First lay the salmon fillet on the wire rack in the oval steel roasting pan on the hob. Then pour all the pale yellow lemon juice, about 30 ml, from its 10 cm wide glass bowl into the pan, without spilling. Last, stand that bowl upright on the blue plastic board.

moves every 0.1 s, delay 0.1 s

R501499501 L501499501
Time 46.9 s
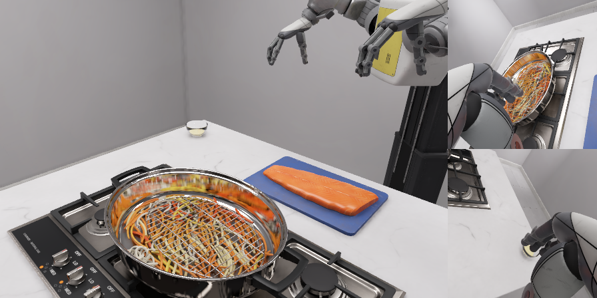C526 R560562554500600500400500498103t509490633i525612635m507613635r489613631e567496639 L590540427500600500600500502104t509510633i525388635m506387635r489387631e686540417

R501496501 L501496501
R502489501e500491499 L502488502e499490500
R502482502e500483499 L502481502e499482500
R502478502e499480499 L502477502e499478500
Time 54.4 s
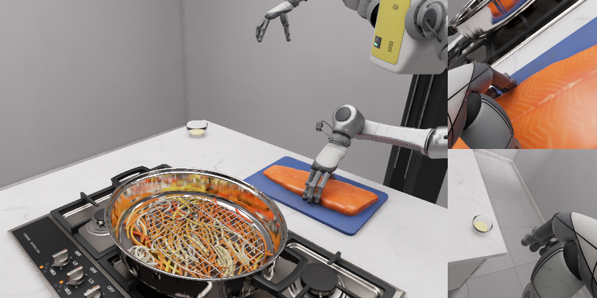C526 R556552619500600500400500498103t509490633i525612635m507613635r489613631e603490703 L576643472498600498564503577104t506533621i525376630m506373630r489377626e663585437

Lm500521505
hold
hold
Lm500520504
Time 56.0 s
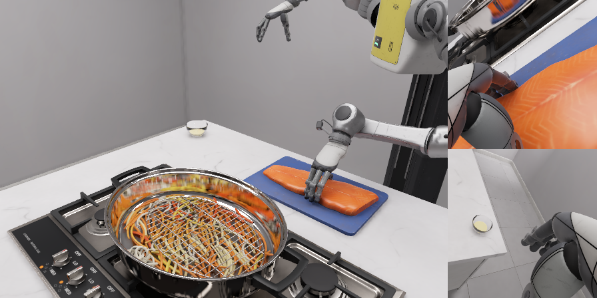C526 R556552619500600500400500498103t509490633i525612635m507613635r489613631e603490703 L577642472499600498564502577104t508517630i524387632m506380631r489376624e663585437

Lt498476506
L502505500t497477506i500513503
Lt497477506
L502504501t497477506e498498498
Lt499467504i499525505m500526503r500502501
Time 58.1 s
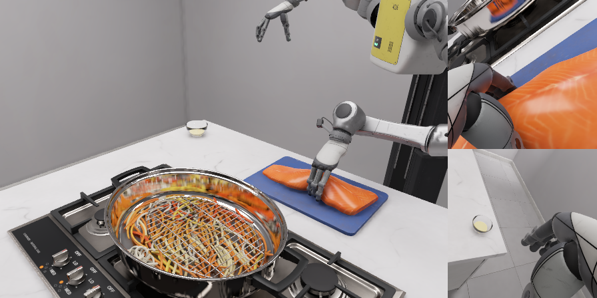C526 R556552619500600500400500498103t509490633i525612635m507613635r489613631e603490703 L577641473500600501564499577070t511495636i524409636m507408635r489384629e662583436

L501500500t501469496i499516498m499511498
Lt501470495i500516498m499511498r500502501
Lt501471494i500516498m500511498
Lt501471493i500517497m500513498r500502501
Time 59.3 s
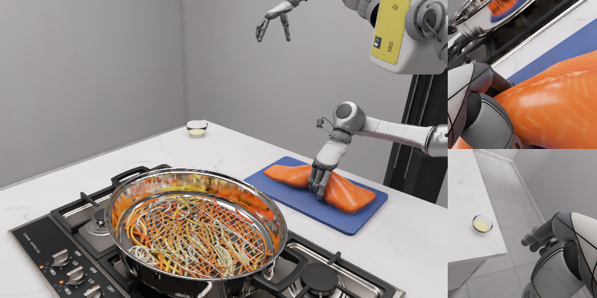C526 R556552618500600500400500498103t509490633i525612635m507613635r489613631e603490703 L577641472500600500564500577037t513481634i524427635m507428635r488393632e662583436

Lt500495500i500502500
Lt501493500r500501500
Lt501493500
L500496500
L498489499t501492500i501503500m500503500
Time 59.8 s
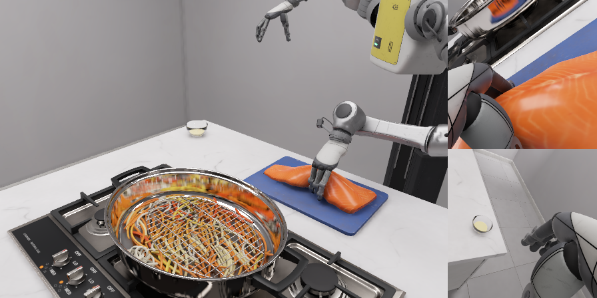C526 R556552619500600500400500498103t509490633i525612635m507613635r489613631e603490703 L577641473500600500564500577045t512488634i524425635m507428636r488394631e662584436

L494478497t501492500
L487467495
L481459492e478485491
L476458490e474483491
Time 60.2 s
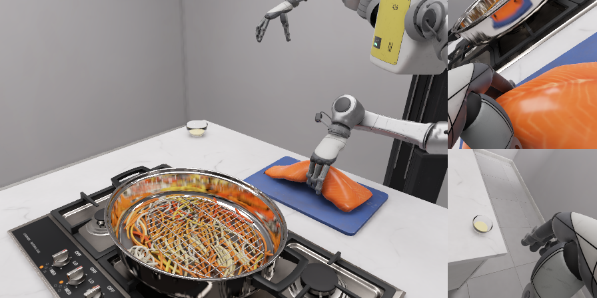C526 R555552618500600500400500498103t509490633i525612635m507613635r489613631e603490703 L574634471500600500564500577051t512491634i525423636m507425637r488394631e660582435

L475461490m499506498e474485493
L478467491e477488495
L484475493e482491497
L492485497e489495498
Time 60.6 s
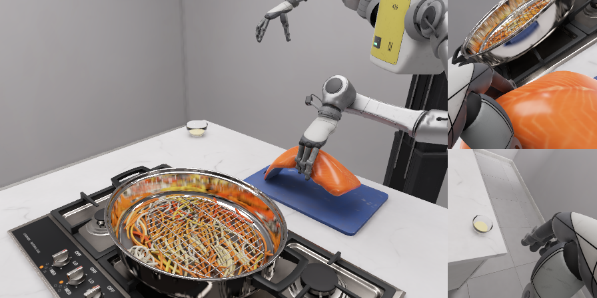C526 R555552618500600500400500498103t509490633i525612635m507613635r489613631e603490703 L564619467500600500564500577052t512492634i525422636m507425637r488394631e650575431

L499493500e495498499
Le497500500
hold
hold
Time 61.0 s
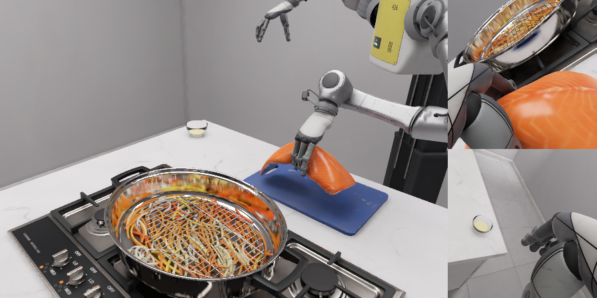C526 R556552618500600500400500498103t509490633i525612635m507613635r489613631e603490703 L561616466500600500564500577052t512492634i525422636m507425637r488394631e648574431

hold
hold
hold
hold
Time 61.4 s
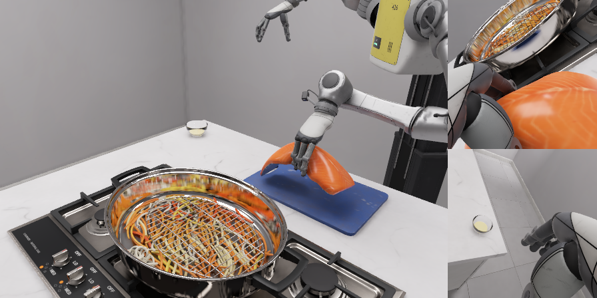C526 R555552618500600500400500498103t509490633i525612635m507613635r489613631e603490703 L561616466500600500564500577052t512492634i525422636m507425637r488394631e648574431

hold
hold
hold
hold
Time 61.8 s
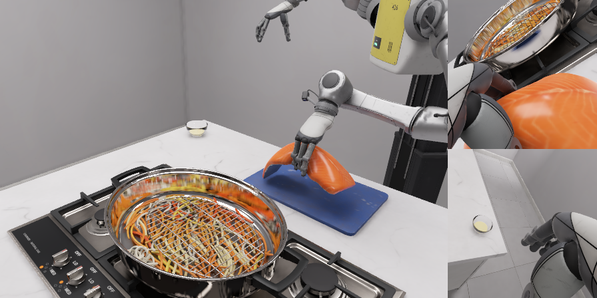C526 R555552618500600500400500498103t509490633i525612635m507613635r489613631e603490703 L561616466500600500564500577052t512492634i525422636m507425637r488394631e648574431

hold
L501496502500500499500
hold
L502496501
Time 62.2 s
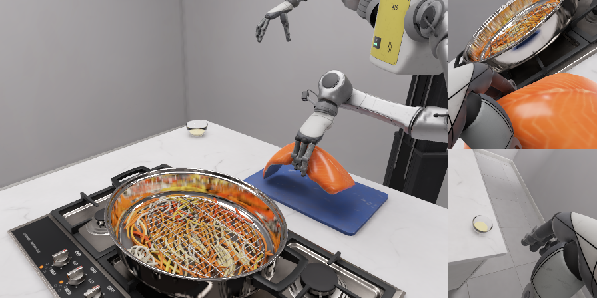C526 R555552618500600500400500498103t509490633i525612635m507613635r489613631e603490703 L561616466500600500564500577052t512492634i525422636m507425637r488394631e648574431

hold
hold
L501496501
hold
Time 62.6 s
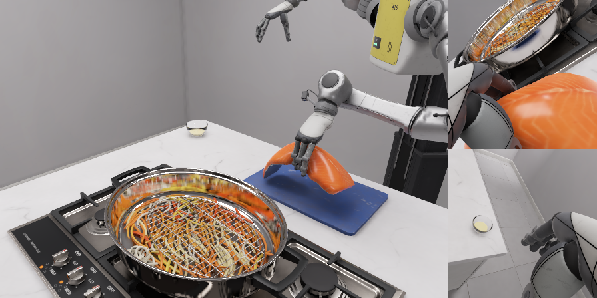C526 R555552618500600500400500498103t509490633i525612635m507613635r489613631e603490703 L561616466501600500564499577052t512492634i525422636m507425637r488394631e648574431

hold
hold
hold
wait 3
L495486496
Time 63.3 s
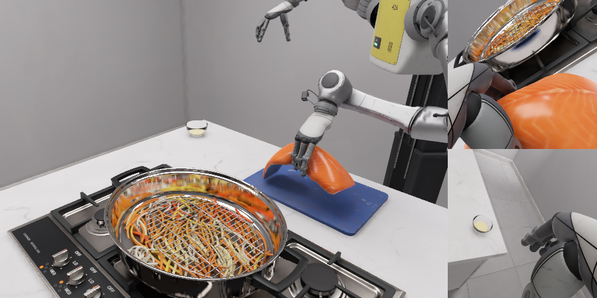C526 R555552618500600500400500498103t509490633i525612635m507613635r489613631e603490703 L561616466501600500564499577052t512492634i525422636m507425637r488394631e648574431

L488475491
L481465486500499500500
L478460484e479480494
L476456482e478476493
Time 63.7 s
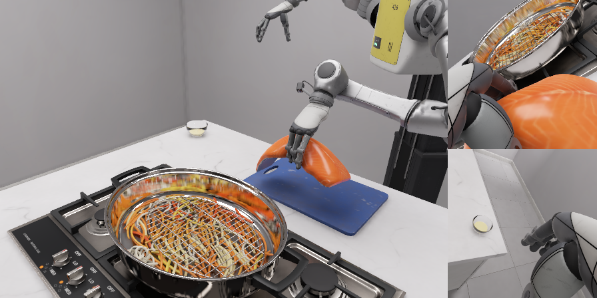C526 R555552618500600500400500498103t509490633i525612635m507613635r489613631e603490703 L555607461500600500563499577053t512492634i525422636m507425637r488394631e644571430

L475454481e476477495
L473456479500499500500e476478496
L470460478e474479499
L466466476e474482501
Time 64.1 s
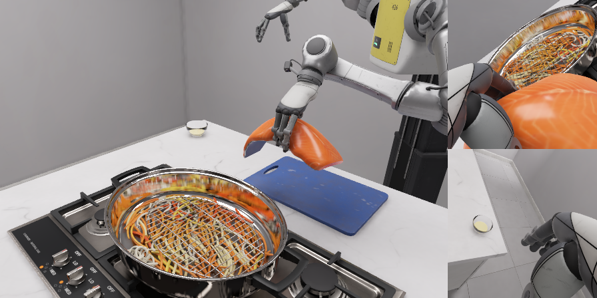C526 R555552618500600500400500498103t509490633i525612635m507613635r489613631e603490703 L543590452501600501563499578053t512492634i525422636m507425637r488394631e635561427

Re500498499 L462473474499500501500e474485504
L460482472e474489507
L459489471499500502500e474492509
L458494472498500503500e473494511
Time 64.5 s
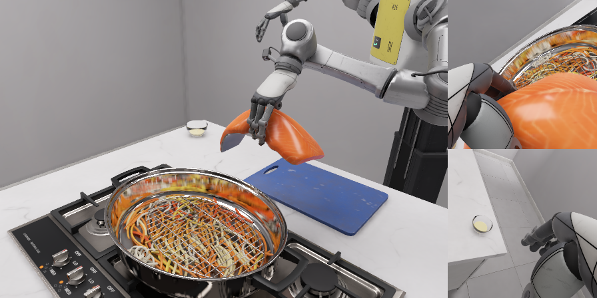C526 R555552618500600500400500498103t509490633i525612635m507613635r489613631e604489703 L525581440501600501563499578053t512492634i525422636m507425637r488394631e624554429

L458496472e471494514
L458496472498499503500e470493516
L458496472
L458496472498500502500
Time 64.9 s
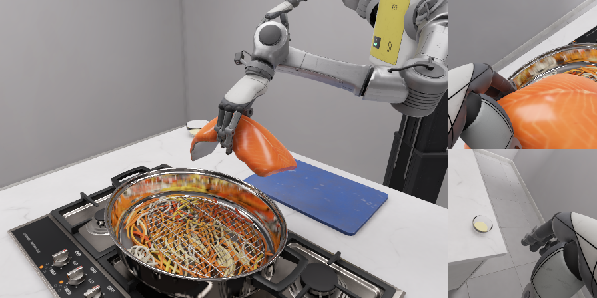C526 R555552618500600500400500498103t509490633i525612635m507613635r489613631e604489703 L506582427498600499562501578053t512492634i525422636m507425637r488394631e612551434

L458497472498500503500
L460503473498500503500
L464512476497500503500
L476527484
